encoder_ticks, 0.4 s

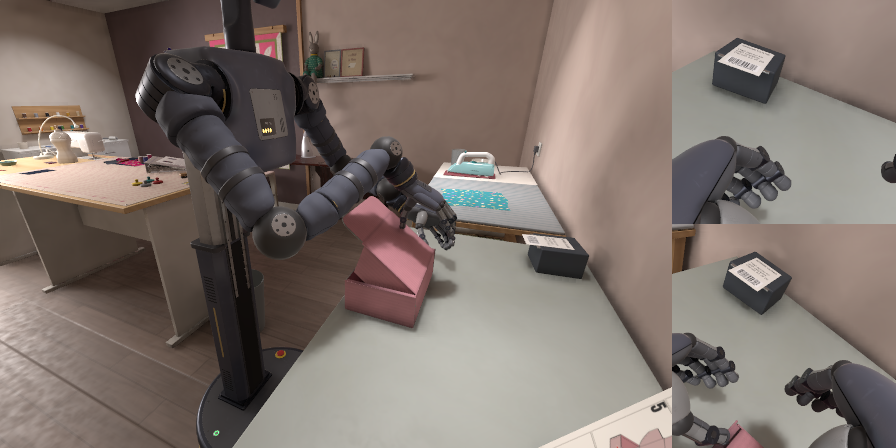R joints 43 8 -60 101 18 -85 56, 502 87 1018, -4 17 -99, 98 22 0, 96, tips 15 -7 123, 21 106 124, 4 106 125, -12 107 121, -28 104 102. L joints 8 41 -37 110 2 -40 110, 533 157 946, 39 -68 -63, -84 -54 6, 59, tips 20 -10 124, 21 -84 126, 5 -84 125, -13 -85 122, -28 -87 109. Torso joints 835. Base. Camera 602 -665 1316, -39 84 -37, 91 42 -1
2533,2135,1370,3196,2253,1086,2691,96,15,-7,123,21,106,124,4,106,125,-12,107,121,-28,104,102,2141,2514,1622,3295,2069,1590,3305,59,20,-10,124,21,-84,126,5,-84,125,-13,-85,122,-28,-87,109,835,0,0,2048

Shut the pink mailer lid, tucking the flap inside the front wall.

2526,2139,1367,3201,2248,1089,2694,96,16,-8,123,21,106,124,4,106,125,-12,107,121,-28,104,103,2140,2506,1620,3289,2058,1587,3303,60,6,-9,124,21,-84,126,5,-84,125,-13,-85,122,-28,-87,109,835,0,0,2048
